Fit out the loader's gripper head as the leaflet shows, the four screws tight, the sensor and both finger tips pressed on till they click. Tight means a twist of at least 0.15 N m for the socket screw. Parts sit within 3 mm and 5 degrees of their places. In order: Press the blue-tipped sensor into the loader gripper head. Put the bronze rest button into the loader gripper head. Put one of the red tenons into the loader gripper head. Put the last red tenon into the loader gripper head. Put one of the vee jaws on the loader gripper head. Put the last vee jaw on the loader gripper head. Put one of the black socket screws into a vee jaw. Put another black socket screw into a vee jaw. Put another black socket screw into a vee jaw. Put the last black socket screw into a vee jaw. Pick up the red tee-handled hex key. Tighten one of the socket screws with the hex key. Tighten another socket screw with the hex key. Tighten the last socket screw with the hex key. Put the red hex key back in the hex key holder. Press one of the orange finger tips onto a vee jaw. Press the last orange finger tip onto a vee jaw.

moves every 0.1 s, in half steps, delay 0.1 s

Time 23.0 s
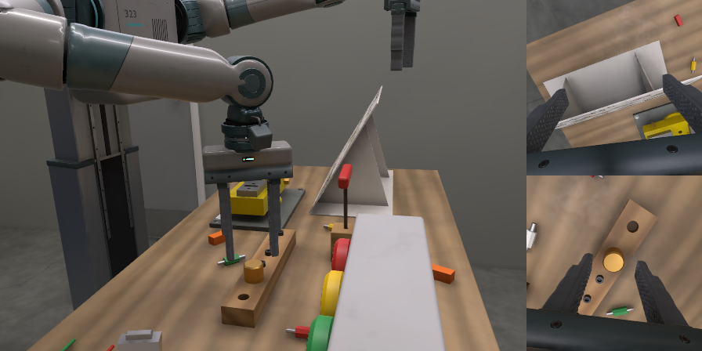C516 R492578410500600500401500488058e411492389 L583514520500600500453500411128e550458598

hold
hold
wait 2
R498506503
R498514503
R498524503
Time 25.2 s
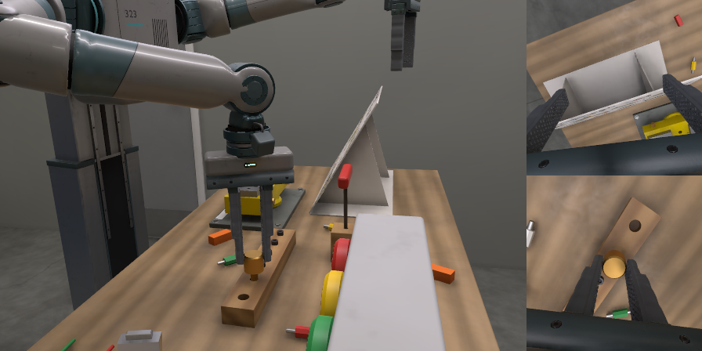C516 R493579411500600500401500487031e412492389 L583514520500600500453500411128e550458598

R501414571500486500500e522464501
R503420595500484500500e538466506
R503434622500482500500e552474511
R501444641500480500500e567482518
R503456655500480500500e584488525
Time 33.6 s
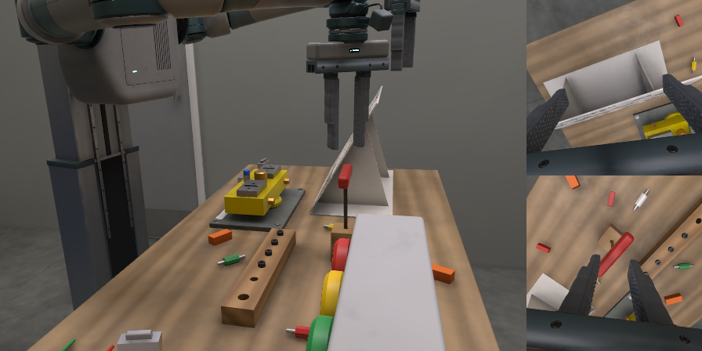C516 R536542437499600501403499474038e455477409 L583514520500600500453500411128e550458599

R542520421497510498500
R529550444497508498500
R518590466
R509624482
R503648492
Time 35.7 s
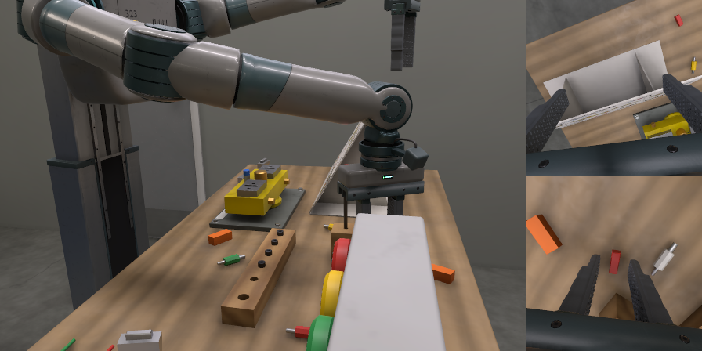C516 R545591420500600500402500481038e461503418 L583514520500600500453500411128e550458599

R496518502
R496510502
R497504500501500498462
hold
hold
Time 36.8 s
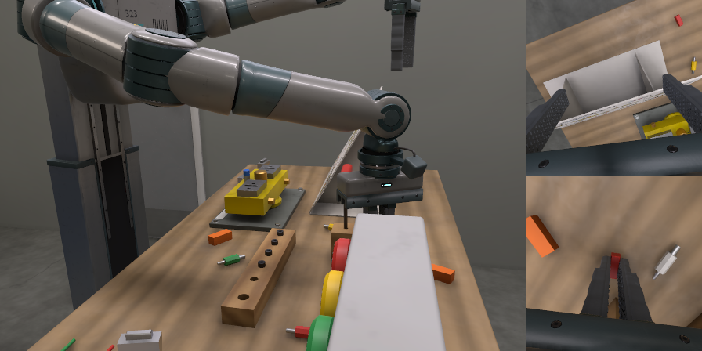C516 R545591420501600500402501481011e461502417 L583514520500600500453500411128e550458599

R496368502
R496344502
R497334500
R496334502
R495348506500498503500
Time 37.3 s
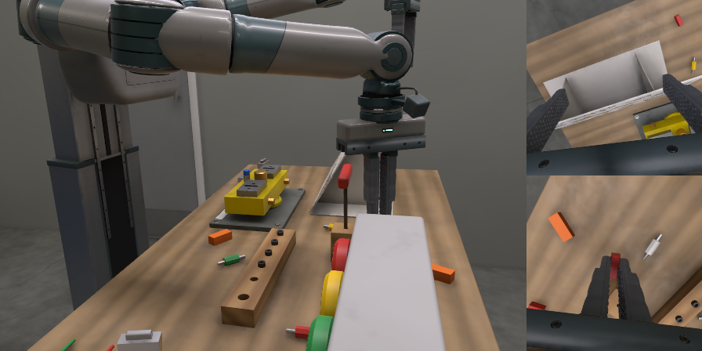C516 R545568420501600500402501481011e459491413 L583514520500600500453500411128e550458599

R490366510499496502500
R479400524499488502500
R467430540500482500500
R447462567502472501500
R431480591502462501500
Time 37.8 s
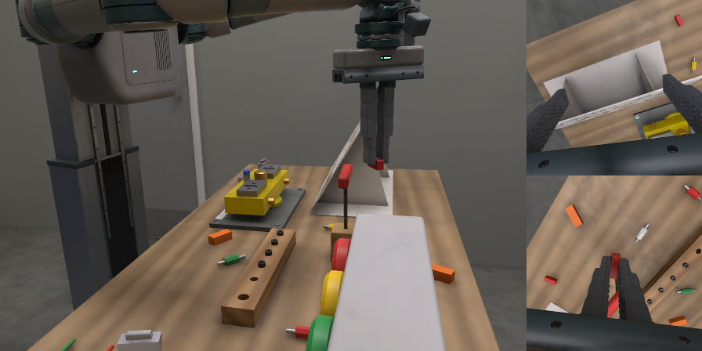C516 R543544423501600499403500477011e457478411 L583514520500600500453500411128e550458599

R413492615502452501500
R403496629502444501500e472500477
R394498638502442501500e478502483
R391500641502440501500e488502493
R390500643502440501500e498504499
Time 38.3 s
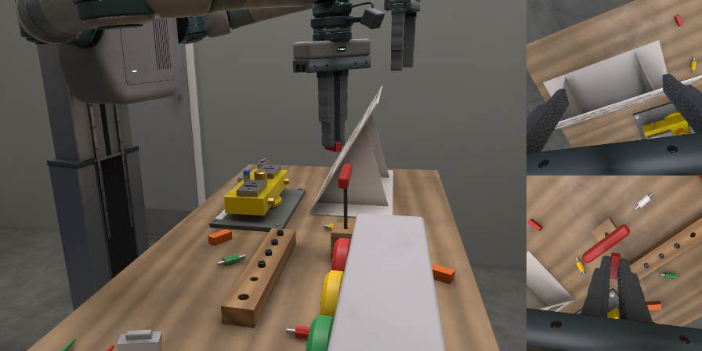C516 R525542447501600499417501445011e450477405 L583514520500600500453500411128e550457599

R392500644500438503500e512504507
R392500644500440503500e521504518
R393500642502440504500e535500526
R400500633503444502500
R410500620503450502500
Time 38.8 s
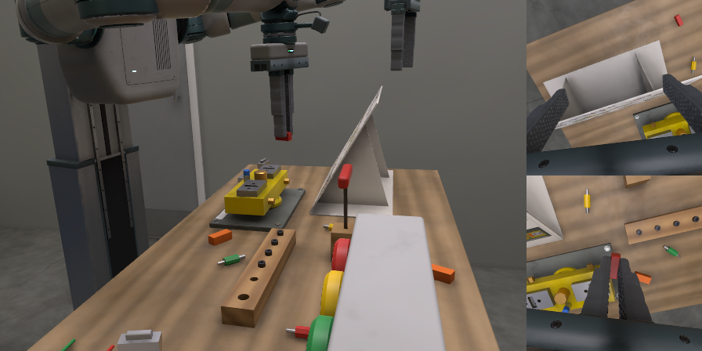C516 R507542471501600499442500419011e452477406 L583514520500600500453500411128e550458598

R423504599502458501500
R436514582502466501500
R453542560502474501500
R469572542502480501500
R480600523
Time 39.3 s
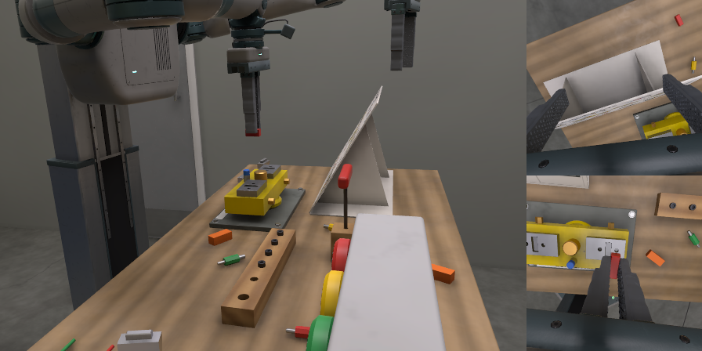C516 R493544490501600500467500406011e459478412 L583514520500600500453500411128e550458598

R489610512
R494604505
R496588502
R497564500
R497544500
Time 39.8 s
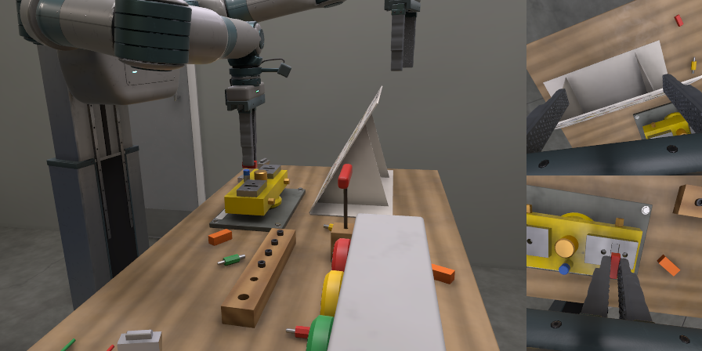C516 R490564493500600501472501404011e460493414 L583514520500600500453500411128e550458598

R497524500
hold
hold
hold
hold
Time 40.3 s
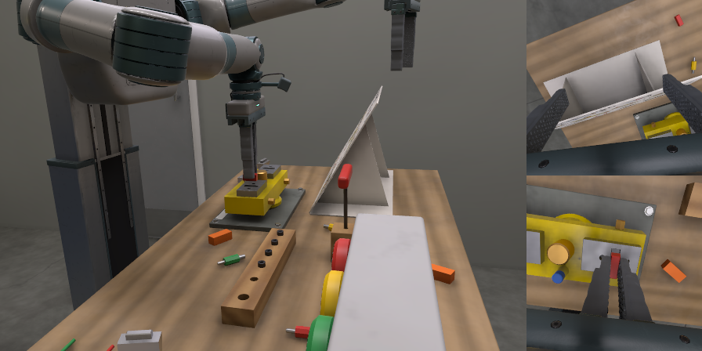C516 R490569493500600501472501404011e459497414 L583514520500600500453500411128e550458598

R498504499
R500510500498500499500
R500514500
R499516502
R497520500
R497522500
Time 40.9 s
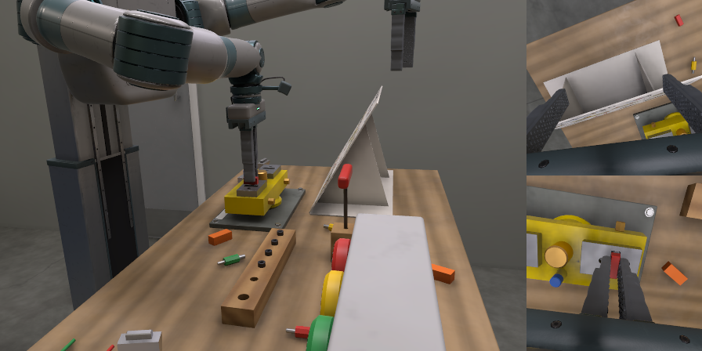C516 R491572493500600500472500404011e459498415 L583514520500600500453500411128e550458598

R497518500
hold
hold
hold
R497500500500500500513
hold
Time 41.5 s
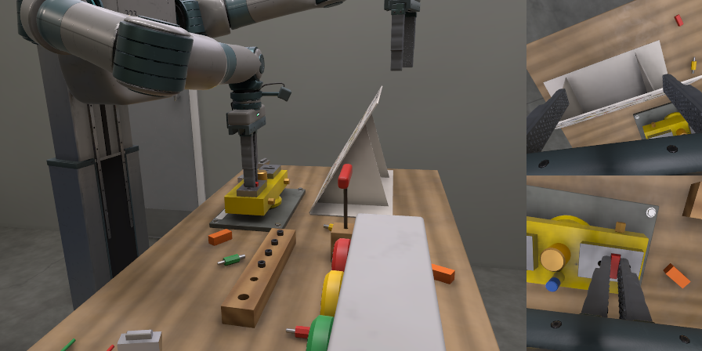C516 R491575493501600500472500404011e459500415 L583514520500600500453500411128e550458598

hold
hold
R497496500
R497486500
R498468499e504474498
R501440498
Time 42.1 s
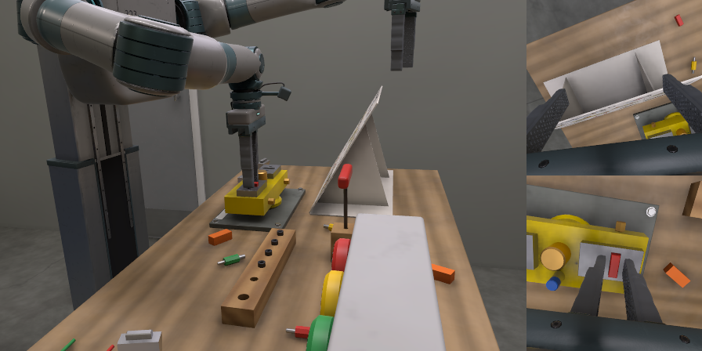C516 R490573493500600500472500404024e459499415 L583514520500600500453500411128e550458598

R505418496
R514416488500498500500
R531428476500496497500
R558452459498494496500
R586474442498492493500
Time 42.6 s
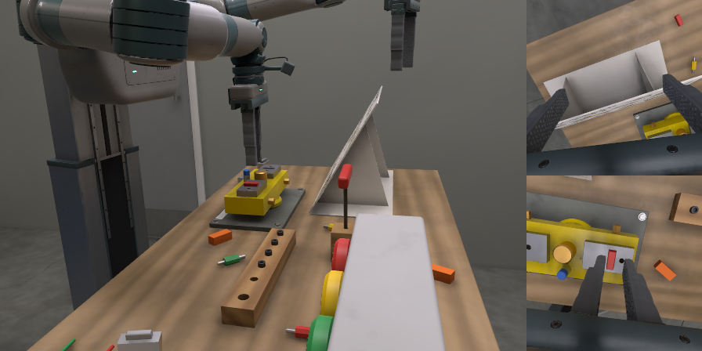C516 R495560490502600500474500404024e459489413 L583514520500600500453500411128e550458598

R616488429497490490500
R636496422498488489500
R651498423497488488500
R660498428497488488514
R668498436496488485500
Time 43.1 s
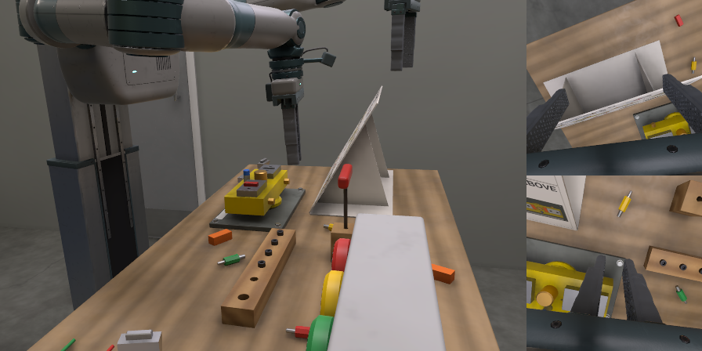C516 R518558478507600499480500402025e459487412 L583514520500600500453500411128e550458598

R671496446496486485500
R672496454496486485500
R669496465496488485500
R658496474498488486500
R642498484497490488500
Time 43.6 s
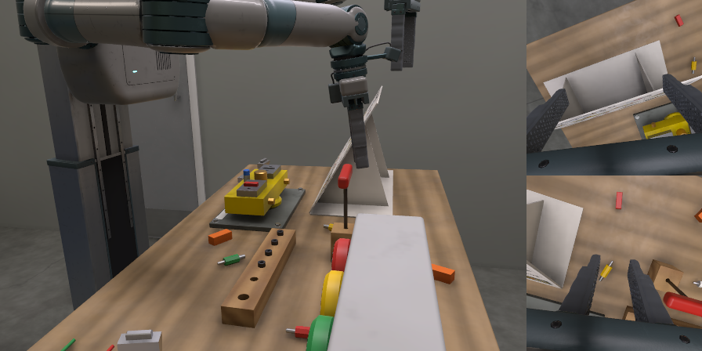C516 R551558468514599499489501401038e468486422 L583514520500600500453500411128e550458599

R617506491498492489500
R594520495497494490500
R566554499499496492500
R543588500498496493500
R520614500
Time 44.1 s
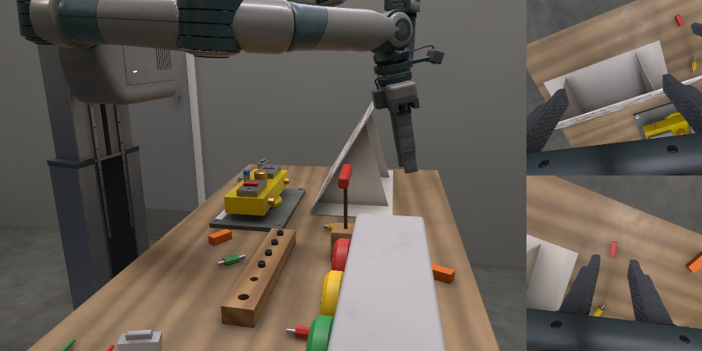C516 R573565466519598499494500400038e479490437 L583514521500600500453500411128e550458599

R507620500
R500610500
R498592503
R496566502
R497544500
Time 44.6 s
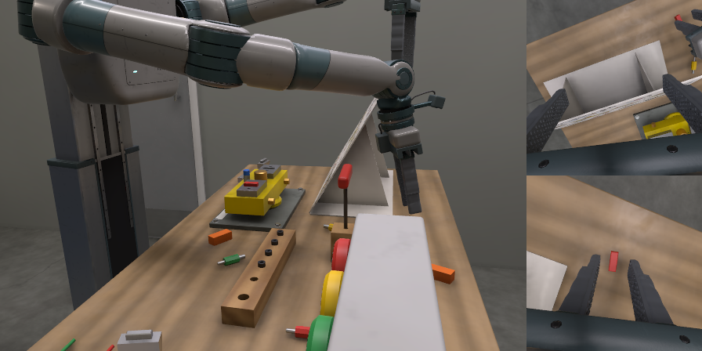C516 R574584466520598499495500400038e480500441 L583514520500600500453500411128e550458599

R497524500
hold
hold
hold
hold
R496510499
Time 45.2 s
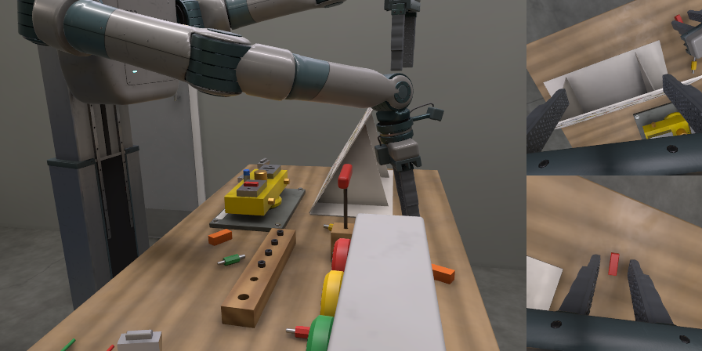C516 R574588466521598499495500400038e480504443 L583514520500600500453500411128e550458599

R494520501
R494526501
R494524501
R496516499
R496508499501500498462
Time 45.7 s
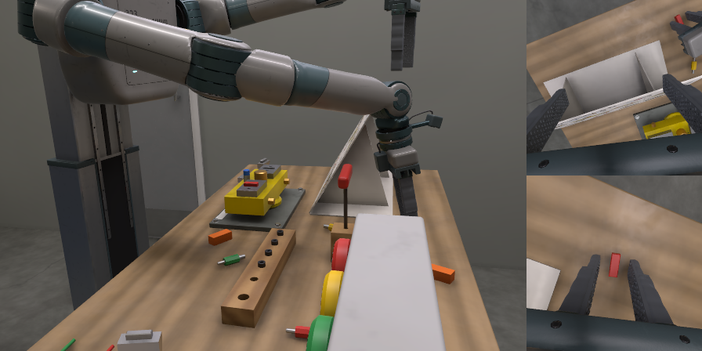C516 R574593466521598499495500400038e480506444 L583514520500600500453500411128e550458599

hold
hold
R496498499500500500500
R497496500
R496486499
R494470498
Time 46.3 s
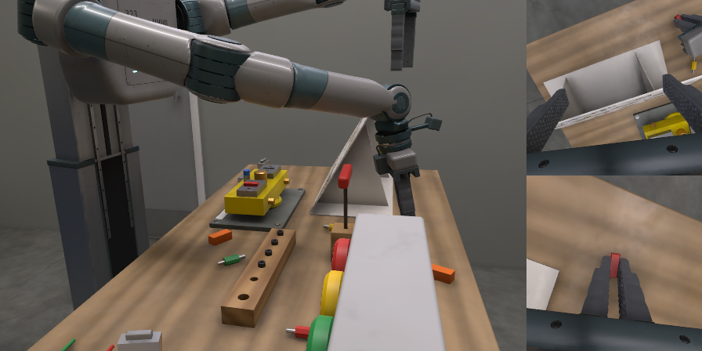C516 R574593466521598499495500400011e480506444 L583514520500600500453500411128e550458599

R485446496500502500500
R471426496500504500500
R445412493500506500500
R419408491500506500500
R392414491502508501500
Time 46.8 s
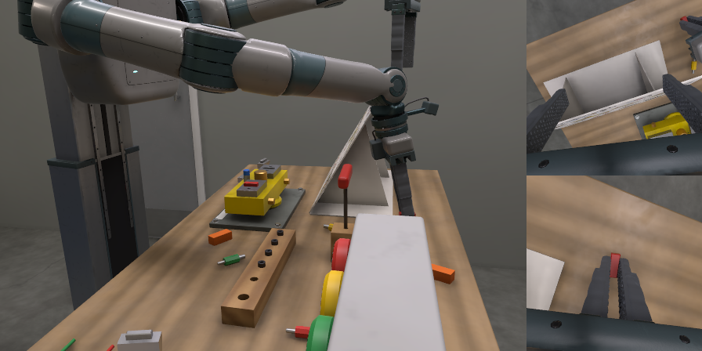C516 R569582466522598498492500400011e475499433 L583514521500600500453500411128e550458599

R373422492502508501500
R360434500502508501500
R354444508500508503500
R357456517500508503500
R362462527502508504500
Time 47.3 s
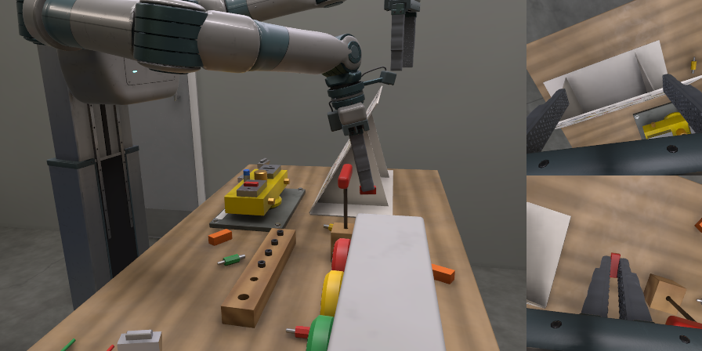C516 R548569465522597497488500401011e464492418 L583514520500600500453500411128e550458599

R373470539
R381476548500506503500
R391482558500506503500
R401486565500506503500
R412488574500506503500
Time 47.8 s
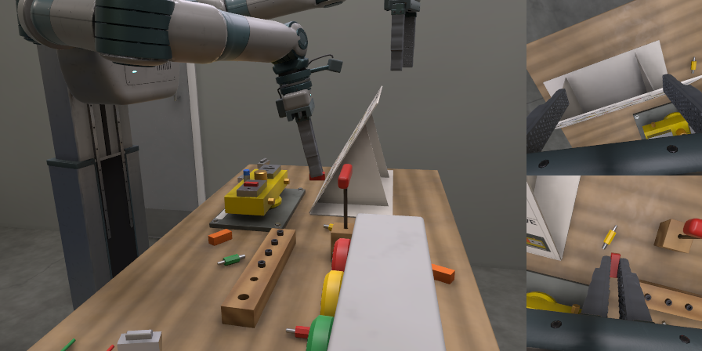C516 R524563472522598496483500401011e455490410 L583514520500600500453500411128e550458599

R421492581
R431494588502504501500
R438496599500504500500
R445498613500506500500
R450498630500506500500
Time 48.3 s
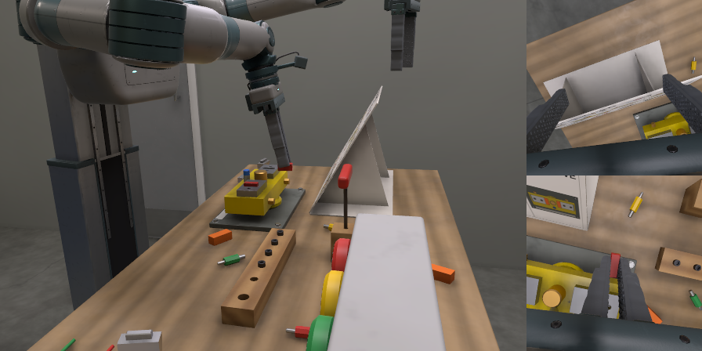C516 R509561488521598496480500402011e460491414 L583514520500600500453500411128e550458598

R460502643502508501500
R470506650
R480512643502506501500
R485518629500506500500
R492524604
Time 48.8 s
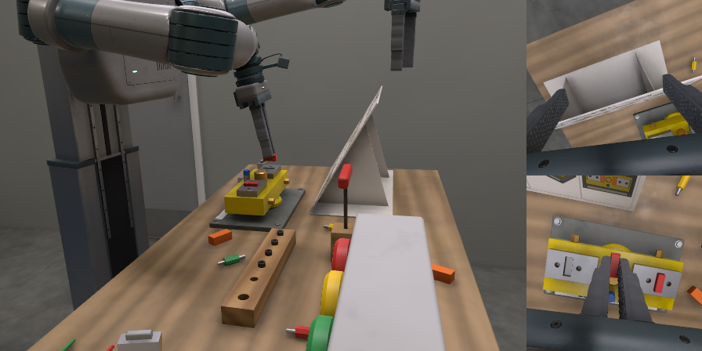C516 R502562515520598495475500403011e477496434 L583514520500600500453500411128e550458598

R494528581501504498500
R496526552
R497524530
hold
R498506503500502500500
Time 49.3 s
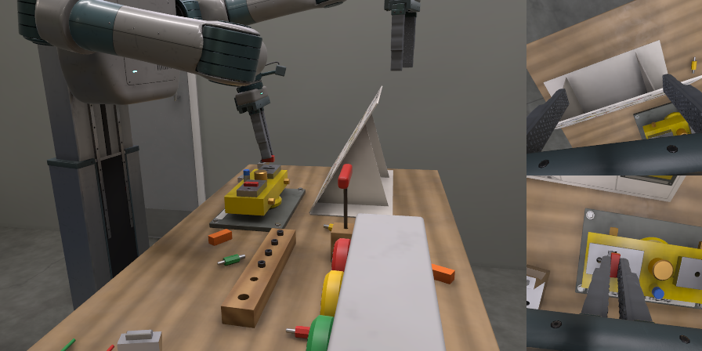C516 R501568530520598494473500404011e484501450 L583514521500600500453500411128e550458598

R497502500
hold
hold
hold
R498504499
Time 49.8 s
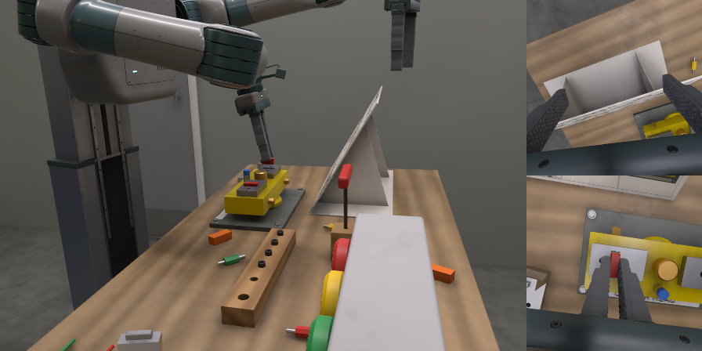C516 R501569531520598494472500404011e484502451 L583514521500600500453500411128e550458598

R498508499
R498514499
R498516499
R496520499
R496522499
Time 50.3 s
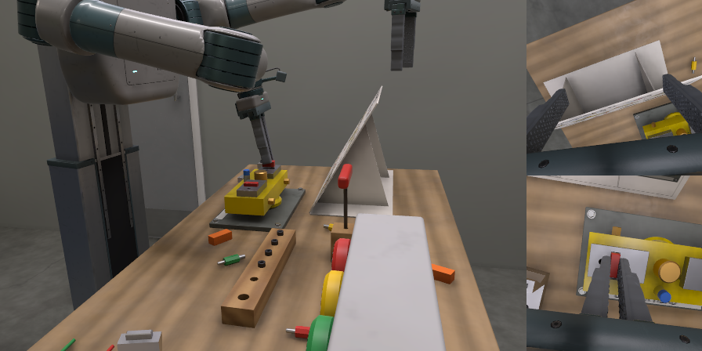C516 R501571531520598494472500404011e484503451 L583514521500600500453500411128e550458598

R496516499
R497510500
hold
hold
R497500500500500500513
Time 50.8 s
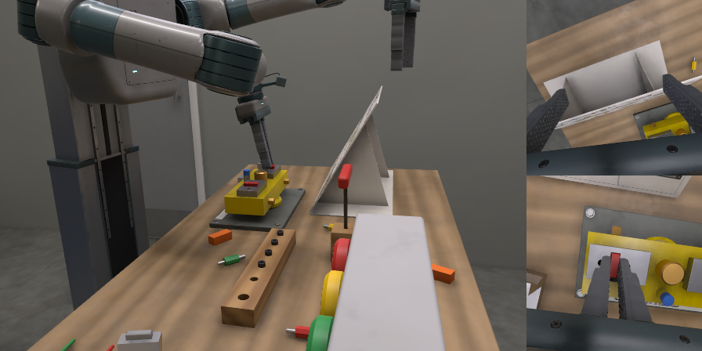C516 R501574531520598494472500404011e484505451 L583514520500600500453500411128e550458598

hold
hold
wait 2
R497490500
R496478502502500501500
R494468518502502504500
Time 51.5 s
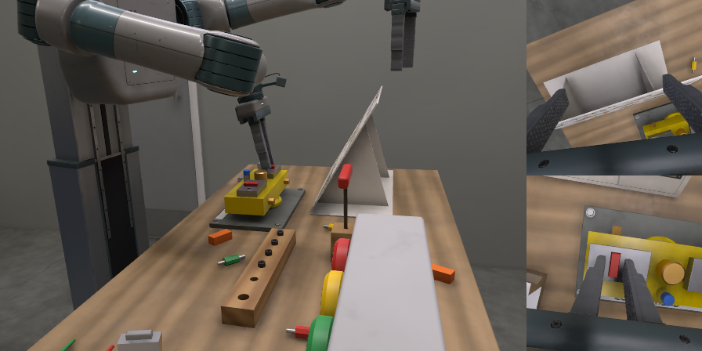C516 R501574531520598494472500404024e484505451 L583514520500600500453500411128e550458598

R492466541502504507500
R487472578503508512500
R483480610504510515540
R480490630505512516540
R478496636505512516540
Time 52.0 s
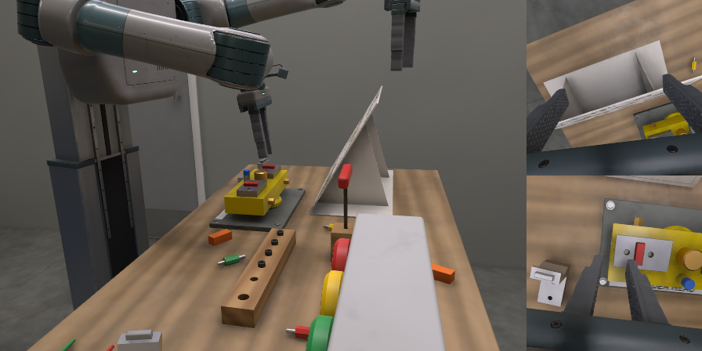C516 R499569546512599495467500406062e489503465 L583514521500600500453500411128e550458598

R478504629506512515512
R480510613508512513500
R484520591507510510500
R488526569506508509500
R489526544505506506500
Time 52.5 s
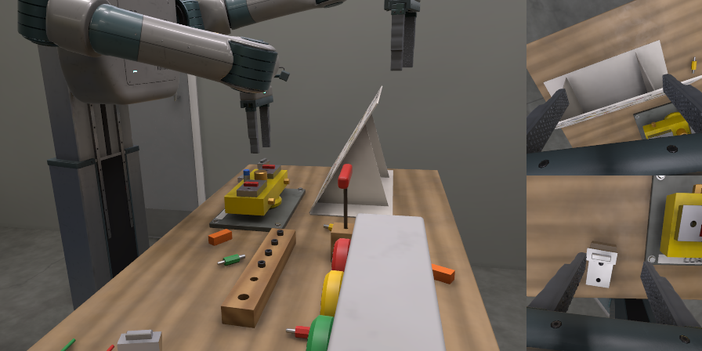C516 R496571567502600498460499408074e491508484 L583514521500600500453500411128e550458598

R494522525
R494514511503502502500
hold
hold
hold
